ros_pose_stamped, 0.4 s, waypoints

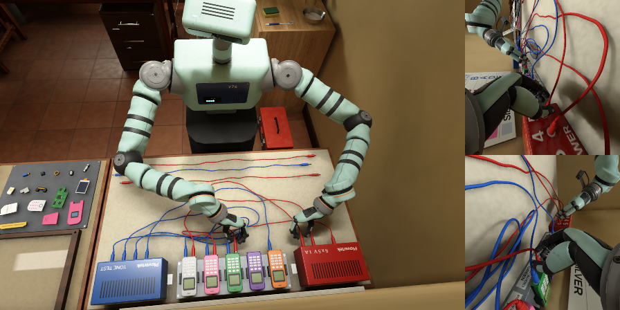R 603 13 50, 59 0 -81, 0 100 0, 16, tips 13 25 104, 21 54 106, 5 54 105. L 602 237 50, 59 0 -81, 1 100 0, 17, tips 13 -24 105, 20 -53 105, 5 -54 105. Base. Camera 777 -40 892, -51 7 -86, 8 100 4
right_pose: {position: {x: 0.6025, y: 0.0134, z: 0.0503}, orientation: {x: -0.001, y: 0.951, z: -0.001, w: 0.311}}
right_gripper: {position: 0.0163}
right_thumb: {thumb_x: 0.0129, thumb_y: 0.0251, thumb_z: 0.1040}
right_index: {index_x: 0.0207, index_y: 0.0540, index_z: 0.1055}
right_middle: {middle_x: 0.0052, middle_y: 0.0540, middle_z: 0.1053}
left_pose: {position: {x: 0.6022, y: 0.2365, z: 0.0504}, orientation: {x: 0.003, y: 0.950, z: 0.000, w: 0.312}}
left_gripper: {position: 0.0165}
left_thumb: {thumb_x: 0.0129, thumb_y: -0.0244, thumb_z: 0.1048}
left_index: {index_x: 0.0198, index_y: -0.0535, index_z: 0.1054}
left_middle: {middle_x: 0.0051, middle_y: -0.0536, middle_z: 0.1049}
base: {forward: 0.0000, left: 0.0000, turn_left: 0.000}

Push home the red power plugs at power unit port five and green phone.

right_pose: {position: {x: 0.5985, y: 0.0136, z: 0.0499}, orientation: {x: -0.002, y: 0.931, z: -0.001, w: 0.366}}
right_gripper: {position: 0.0165}
right_thumb: {thumb_x: 0.0129, thumb_y: 0.0251, thumb_z: 0.1041}
right_index: {index_x: 0.0197, index_y: 0.0538, index_z: 0.1055}
right_middle: {middle_x: 0.0052, middle_y: 0.0542, middle_z: 0.1053}
left_pose: {position: {x: 0.5990, y: 0.2363, z: 0.0503}, orientation: {x: 0.002, y: 0.931, z: -0.003, w: 0.365}}
left_gripper: {position: 0.0170}
left_thumb: {thumb_x: 0.0127, thumb_y: -0.0243, thumb_z: 0.1048}
left_middle: {middle_x: 0.0051, middle_y: -0.0530, middle_z: 0.1048}
base: {forward: 0.0004, left: 0.0000, turn_left: 0.000}
